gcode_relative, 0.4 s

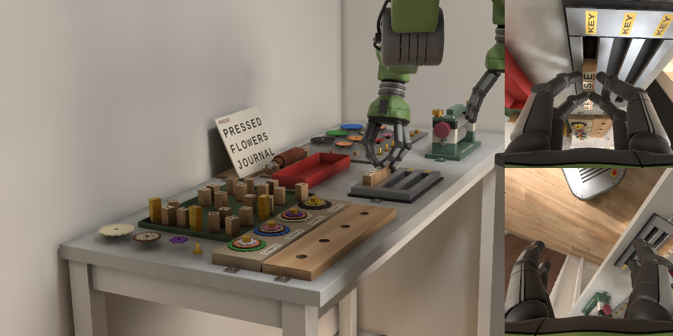R 341 -155 176, 0 0 -100, 34 94 0, 126, tips 18 -74 147, 18 74 147, -18 74 147, -18 -74 147. L 533 33 52, -23 25 -94, -73 -68 0, 20, tips 18 18 147, 18 -18 147, -18 -8 146, -18 8 146. Base. Camera -1139 847 497, 93 -28 -24, -30 -95 -3

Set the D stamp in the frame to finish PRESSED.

T2 G91 G1 X-0.2 Y6.1 Z18.6 A0.0 B0.0 C0.0 S26.6
T2 M100 (thumb) 0.0 3.6 0.1
T2 M100 (index) 0.0 -2.7 0.0
T2 M100 (middle) 0.0 -11.7 -0.1
T2 M100 (ring) 0.0 12.3 0.0
